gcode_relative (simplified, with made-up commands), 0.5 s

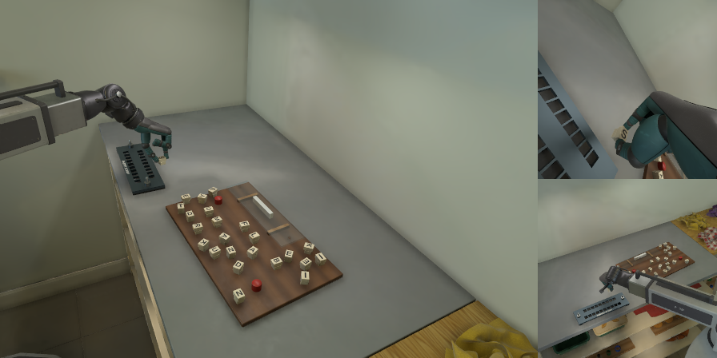R 691 103 73, -1 -25 -97, 100 -6 1, 3, tips 15 30 121, 16 63 122, 7 33 70, -8 28 64, -17 31 56. Base. Camera 218 -823 654, 60 59 -54, 72 -69 6

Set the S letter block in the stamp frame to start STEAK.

G91 G1 X8.4 Y134.3 Z-6.2 A0.0 B0.0 C-9.8 S0.0
